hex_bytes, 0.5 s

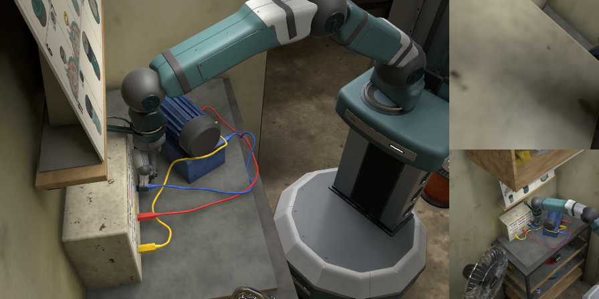R -159 739 557, 1 79 -61, -6 61 79, 12, tips 17 28 107, 17 67 108, 6 43 73. Base. Camera 781, 0 74 67, 100 0 0

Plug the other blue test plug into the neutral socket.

6B75DC6EC83C82B79EDAA8008008007FD80E801800800800800800800
